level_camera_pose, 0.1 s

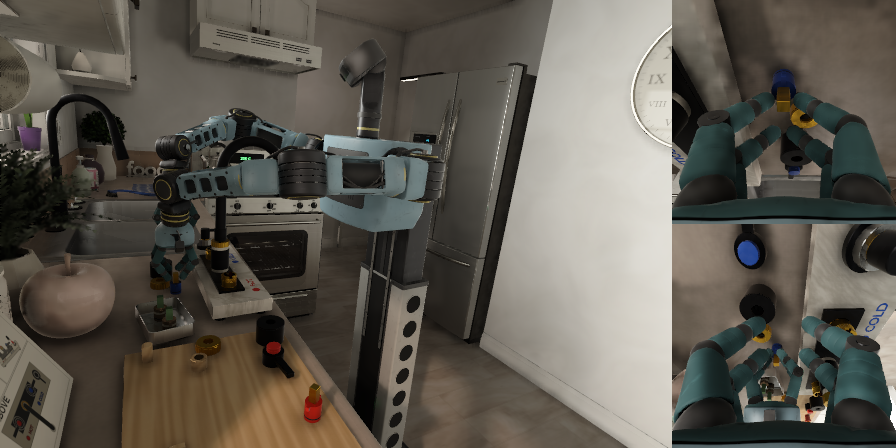R -401 295 948, 10 98 -18, 88 1 48, 33, tips 19 -25 131, 19 25 131, -19 24 131, -19 -24 131. L -362 362 840, -10 98 18, -87 0 -49, 17, tips 19 16 131, 19 -17 131, -19 -11 129, -19 11 129. Base. Camera 412, 2 24 97, 100 -9 0
R400574487510598482588501548033t500500500i500500500m500500500r500500500 L409591460490598518413500451017t500500500i500500500m500500500r500500500 B500500500

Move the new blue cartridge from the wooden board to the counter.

Rt500499500 L410588460490598518413500451034t500509500i500492500m500489502r500513502
